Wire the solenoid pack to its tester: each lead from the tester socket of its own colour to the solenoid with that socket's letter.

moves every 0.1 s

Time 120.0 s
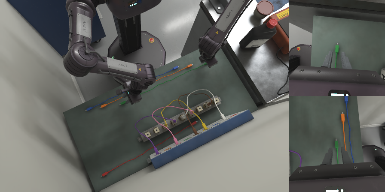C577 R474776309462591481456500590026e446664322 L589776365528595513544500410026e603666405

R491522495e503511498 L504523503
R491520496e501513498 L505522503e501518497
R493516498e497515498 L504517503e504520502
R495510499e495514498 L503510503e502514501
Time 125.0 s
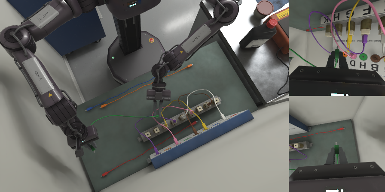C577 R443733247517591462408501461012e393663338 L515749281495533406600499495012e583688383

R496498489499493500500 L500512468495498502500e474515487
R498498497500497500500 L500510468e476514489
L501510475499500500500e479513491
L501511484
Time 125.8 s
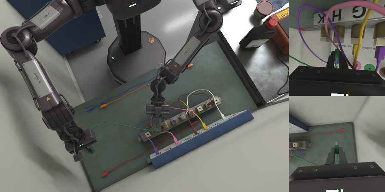C577 R443733245519591462410501457012e395662337 L515757267496530405600500496012e570696378

hold
hold
L501499502
R501499503 L502499502
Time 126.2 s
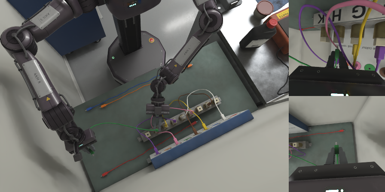C577 R443733245519591462410501457012e395662337 L515757267496530405600500496012e570696378

hold
hold
hold
L498498508
L495497515
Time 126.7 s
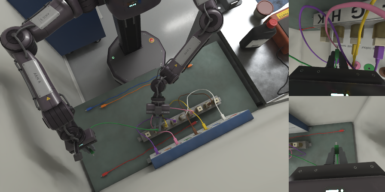C577 R443733245519591463410501457012e395662337 L514757268496530405600500496012e571696378

R500498502 L494497517
L494498514
L498502506e497500499
L502505499
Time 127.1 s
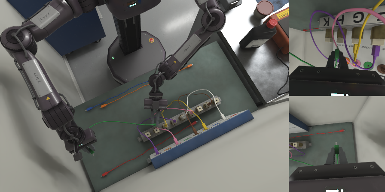C577 R443732245519591462410501457012e395662337 L512757273497530405600500496012e572695379

L505503493
L506501491
L506499490
L505499492
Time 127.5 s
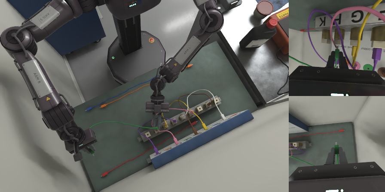C577 R443733245519591463410501457012e395662337 L515758269497530405600500496012e571696378

L503499496
hold
hold
hold
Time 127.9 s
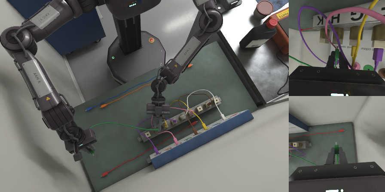C577 R443733245519591462410501457012e395662337 L515758267496530405600500496012e570697378

L500498503
L497496507
L495493512
L494494515e502495500
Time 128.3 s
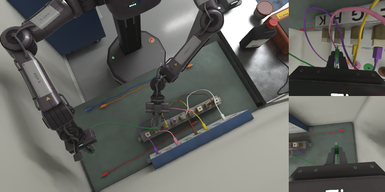C577 R443733245519591463410501457012e395662337 L514757270496530405600500496012e572696379

L494497515
L498502507
L502505499
L504503493
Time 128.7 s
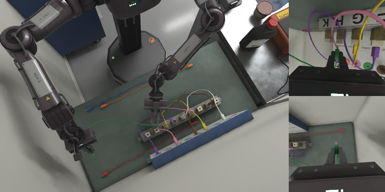C577 R443733245519591462410501457012e395662337 L513758272497530405600500496012e572695379

L506501490
L506499490
L505498492
L503498496
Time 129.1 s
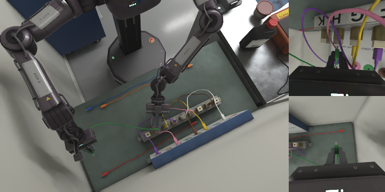C577 R443733245519591462410501457012e395662337 L515758268496530405600500496012e570696378

hold
hold
hold
hold
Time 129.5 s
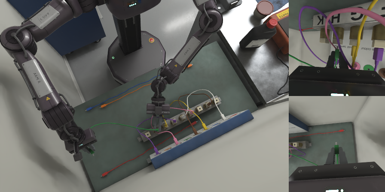C577 R443733245519591462410501457012e395662337 L515758267496530405600500496012e570697378

L501500502
L501502501
L500505501
L500505502
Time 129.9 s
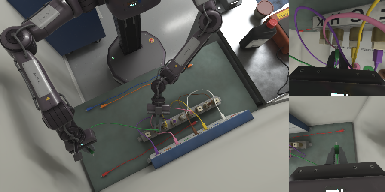C577 R443733245519591462410501457012e395662337 L515759267497530405600500496012e570697378

L500505502
Le495501498
hold
hold
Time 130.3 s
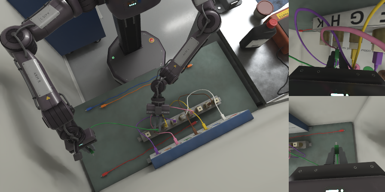C577 R443732245519591462410501457012e395662337 L515760267497529404600500496012e569697378

hold
hold
L500509501
L500514502
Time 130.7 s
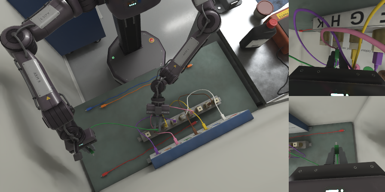C577 R443732245519591462410501457012e395662337 L515760267497529404600500497012e569698378

L500516501
L500518501
hold
L501513501
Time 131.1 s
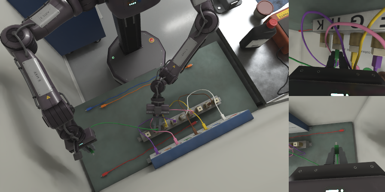C577 R443732246519591462410500457012e395662337 L515762267497527404600500497012e567700378

L501509501
L501505501
L500502501
L500500501
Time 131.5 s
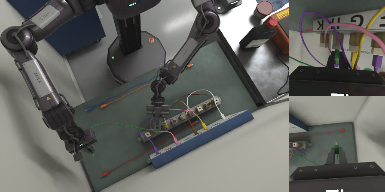C577 R443733245519591463410501457012e395662337 L515762267497529404600500496012e568699378

L500499501
L500498501
hold
L500498501500500500500
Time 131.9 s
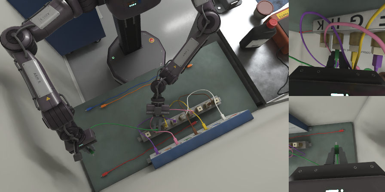C577 R443733245519591462410501457012e395662337 L515762267497530405600500496012e569699378

hold
hold
L501498502500500500514
hold
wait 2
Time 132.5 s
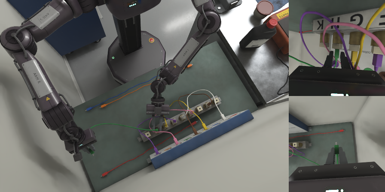C577 R443733245519591462410501457012e394662337 L515761267497531405600500496026e569698378

L500499502
hold
L500499503
L501497507
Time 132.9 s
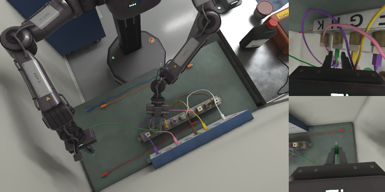C577 R443733245519591463410501457012e395662337 L515761268497531405600500496026e569698378

R504499504 L501494515e507493501
R509499507 L501491526e514489504
R519498511 L501485534501501500500e521486507
R530498516 L502479537503502499500e527482512
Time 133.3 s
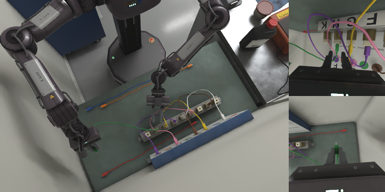C577 R447733247519591462410501457012e395662337 L515758277496531405600500496026e576693380

R539498521 L503473535507504497500e530480515
R544499523 L504469530510505495500e530482518
R546499524500499500500 L510471526513507494500e529486521
R546499524 L519479524514508494500e526485522
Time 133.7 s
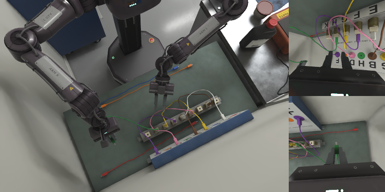C577 R468732257519591462410500456012e400660334 L519745292491547412599494486026e590685388

R546500524 L528489525515508494500e524483522
R546499524 L534497527516508494500
R546499524 L538501528516507494500
R546499525 L539502528515507494500e517483523
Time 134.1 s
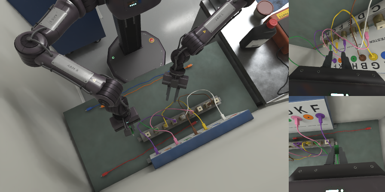C577 R488733267519591462410500456012e410657330 L533744303487566427596489473026e600678399

R546499524 L539502528515508494500
R546499523 L539502529516508493500
R547501521e542493492 L540502529516508493500
R547503516e546495493 L540502528515508494500
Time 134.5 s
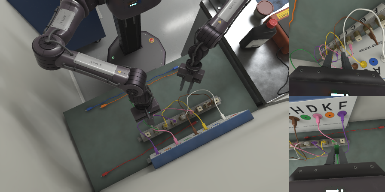C577 R509733276519591462410500456012e425655326 L550745315486582445590488458026e606671409

R548505509 L540501528515508494500
R549508504 L539501528516508494500e502486509
R548510499 L539501529516508493500e500485506
R544512496 L539500529515507493500
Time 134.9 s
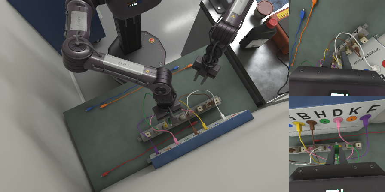C577 R530737277518591463410500456012e446656324 L568745327489594467583490445026e608665415

R537513491 L538500528515507494500
R528514485 L538500529515508494500
R519512482 L537500528515508493500
R512509482 L534500526514507494500e493484493
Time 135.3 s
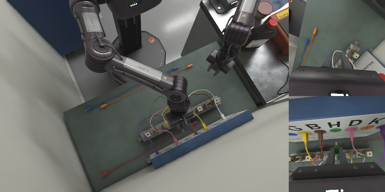C577 R543743270518591463410500456012e462662326 L585746339495599489576497435026e608662417

R507505485 L528499521512506495500e491480492
R502501490 L520498515508504496500
R500499496 L510499509504502497500
R499499499 L503500504
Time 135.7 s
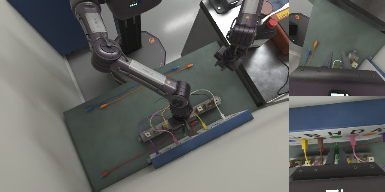C577 R544744266519591463410500456012e467664327 L593745345499600499572500431026e606656416

L500499501
hold
hold
hold
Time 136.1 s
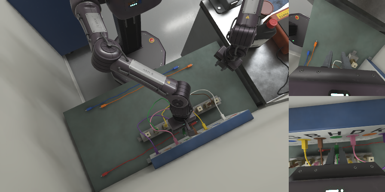C577 R544745266519591462410500456012e467665327 L593745345500600499572500431026e606656416

hold
R497499501 L496500500
R496499500
hold
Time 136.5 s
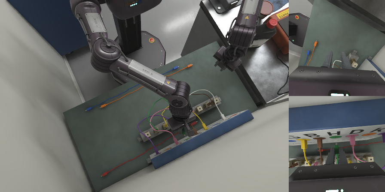C577 R544745266519591462410500456012e466664327 L593746344500600499572500431026e606657416

hold
hold
R501498497
R504497493
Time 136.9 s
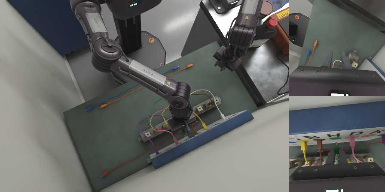C577 R545744264519591463410500456012e467665327 L593746345500600499572500431026e606657416

R504498494
R502499495
R501499496
R500499496
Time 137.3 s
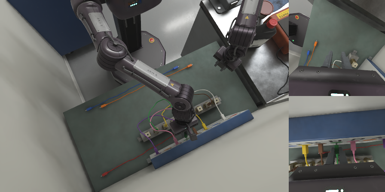C577 R546744262518591463410500456012e471666329 L593746345500600499572500431026e606657416

R500499496
R500499498 L499499500501500500500
hold
hold
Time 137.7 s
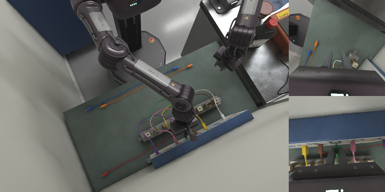C577 R546744262518591463410500456012e473667329 L592745345500600500572500431026e606656415

R501500493
R503500488
R504500488
R504500488
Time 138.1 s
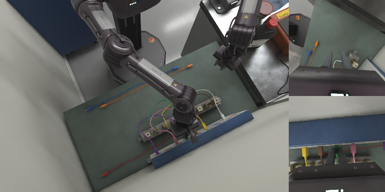C577 R547744260518592464410500456012e477669331 L592745345500600500572500431026e606656415

hold
hold
R501501492
R499501495 L500501498
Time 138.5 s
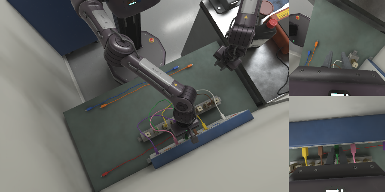C577 R547744260518592464410500456012e478669332 L593745345500600500572500431026e606657414

R499500498
R498500499
R498500500
R498500501
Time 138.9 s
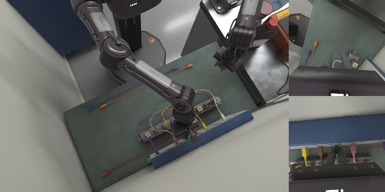C577 R547744260519591463410500456012e474667329 L593746344500600500572500431026e606657415

hold
hold
R498500501500500500514
hold
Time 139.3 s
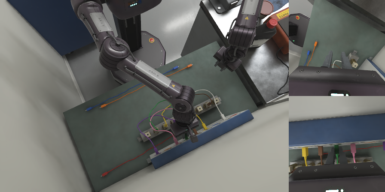C577 R547744260519591463410500456012e473667329 L593746344500600500572500431026e606656415

hold
hold
R497498502 L498499501
R496495503 L494501503500501499500
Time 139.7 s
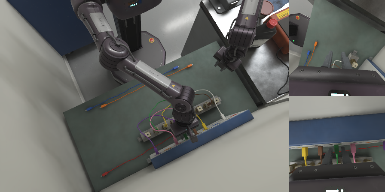C577 R547744261518591463410500456026e473667329 L593746345500600500572500431026e606656415

R495490505 L489503505501503498500
R492482510500501500500 L482507507502505497500
R487476515500503500500 L476509510502507496500
R478478519500507500500 L473511512502508496500e491493487
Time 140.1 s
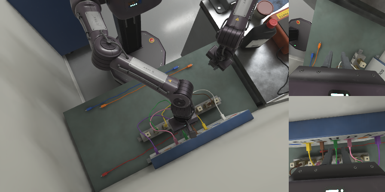C577 R543736265517591462409500459026e467662328 L584749348505600503566499424026e605657413

R469486523501511500500 L472512512503508496500e487489483
R462495525501515500500 L471511512503508495500e487496480
R458502525501518500500 L471512512503508495500
R457505525501518500500e473495496 L472512512503508495500
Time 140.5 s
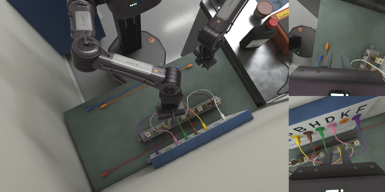C577 R526734276508591460402501481026e453657325 L572755353513599506556498417026e600654406

R457506526501518500500e476489500 L473512512503509495500
R457505526501519500500e480485503 L473512512503509496500
R456505527501519500500e482485504 L474514512503508496500e480500476
R457508524501519500500e484486505 L481517510503508495500e477497476
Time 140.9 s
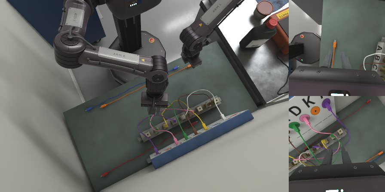C577 R508737287498591459400502509026e442651326 L561761358521597509544499410026e593655397

R456512522501519500500e484493503 L490520508503508495500e480503479
R457515518501519500500e485497502 L498524506503508496500e487510483
R457517516501519500500e486498501 L505524504503507496500
R458519515501519500500e485503500 L506518503502505497500
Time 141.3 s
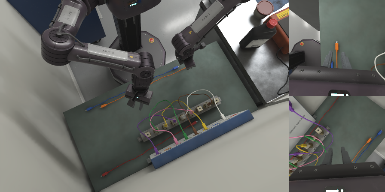C577 R489744294487592463407502537026e433648327 L561771360528595510534500406026e586657389

R458520515501518500500 L503511503500503499500
R457519516501518501500 L501505502500502500500
R457519516501519501500
R457520515501519500500
